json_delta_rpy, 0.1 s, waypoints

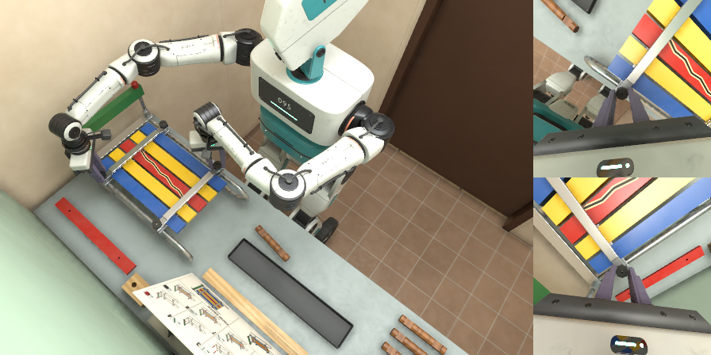R 613 -366 150, 0 0 -100, 66 75 0, 28. L 332 -118 151, 0 0 -100, 74 -68 0, 29. Base. Camera 711 422 1255, -36 -31 -88, -67 74 2

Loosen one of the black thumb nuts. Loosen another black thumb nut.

{"right": {"position": {"x": 0.0, "y": -0.2, "z": -0.5}, "rotation": {"roll": 0.0, "pitch": 0.0, "yaw": 17.5}, "grip": 0.28}, "left": {"position": {"x": 0.5, "y": -0.3, "z": -0.4}, "rotation": {"roll": 0.0, "pitch": 0.0, "yaw": 17.5}, "grip": 0.28}, "base": {"forward": -0.2, "left": 0.0, "turn_left": 0.0}}
